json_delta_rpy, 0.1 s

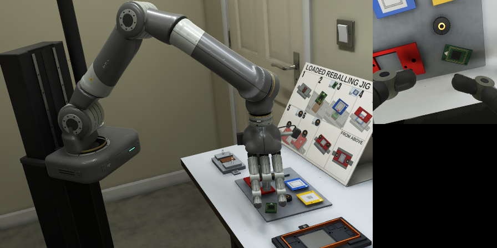R 665 31 65, 0 -1 -100, 45 -90 1, 43, tips 0 -35 162, 30 121 161, 0 31 159, -30 121 161. Base. Camera 1036 -916 644, -50 79 -35, 86 49 -13

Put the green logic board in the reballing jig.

{"arm": {"position": {"x": 5.7, "y": -7.2, "z": -6.1}, "rotation": {"roll": -0.1, "pitch": -0.1, "yaw": -5.5}, "grip": 0.31, "index": {"index_x": 0.0, "index_y": 1.3, "index_z": -0.6}, "ring": {"ring_x": 0.0, "ring_y": 1.3, "ring_z": -0.6}}}
